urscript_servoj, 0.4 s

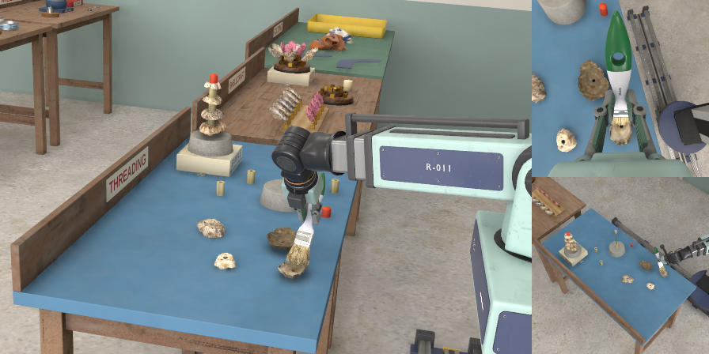R joints 25 80 21 21 -37 -74 -95, 471 -341 114, -11 -58 -81, -98 20 0, 19. Torso joints 696. Base. Camera 300 1162 730, 17 -93 -33, -98 -20 7
servoj([0.4385, 1.3941, 0.021, 0.021, -0.6379, -1.2846, -1.6594])
rq_move(205)
set_torso([0.696])
set_base([0.000, 0.000, 0.0000])

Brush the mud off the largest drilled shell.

servoj([0.4572, 1.4446, 0.023, 0.023, -0.6252, -1.2966, -1.7313])
rq_move(255)
